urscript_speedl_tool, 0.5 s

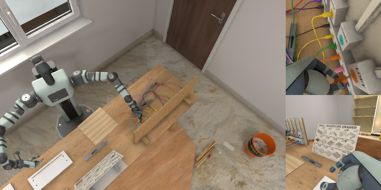R -701 1655 339, 44 62 65, 83 -1 -55, 15, tips 12 20 105, 12 59 105, 5 37 62, -8 34 55. L 56 1750 689, 10 60 -79, -43 -69 -58, 2, tips 14 -29 104, 13 -49 106, 6 -38 53, -8 -36 48. Base. Camera 1892, 4 88 48, 100 -5 0

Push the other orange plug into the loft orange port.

speedl(in_tool([0.000, 0.000, 0.000, 0.00, 0.00, 0.00]), a=5) # right
rq_move(207) # right
set_thumb([0.000, 0.000, 0.000]) # right
set_index([0.000, 0.000, 0.000]) # right
set_middle([0.000, 0.000, 0.000]) # right
set_ring([0.000, 0.000, 0.000]) # right
speedl(in_tool([0.011, -0.001, 0.013, -0.01, -0.04, 0.01]), a=5) # left
rq_move(254) # left
set_thumb([0.000, 0.000, 0.000]) # left
set_index([0.000, 0.000, 0.000]) # left
set_middle([0.000, 0.000, 0.000]) # left
set_ring([0.000, 0.000, 0.000]) # left
set_base([0.000, 0.000, 0.000])
